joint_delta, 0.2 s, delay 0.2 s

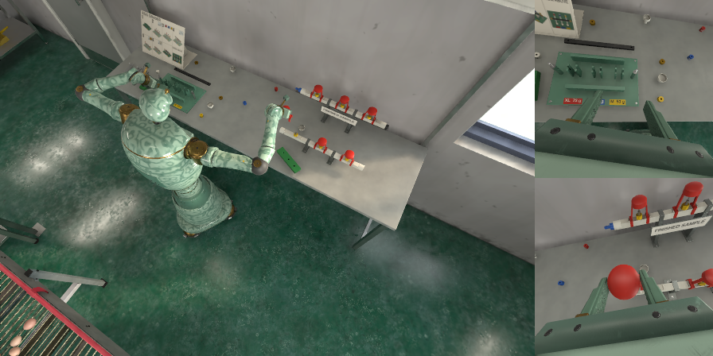R joints 101 80 -80 101 -121 70 1, 565 -462 1157, 72 4 -70, 6 -100 0, 52. L joints 74 100 -58 143 -123 74 19, 390 350 1105, 60 -11 -79, -17 -99 0, 72. Torso joints 343. Base. Camera -362 -928 2437, 35 24 -91, 51 -86 -2

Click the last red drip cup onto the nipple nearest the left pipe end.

R403540480440566331487497 L500500500500499501500500 B500500500
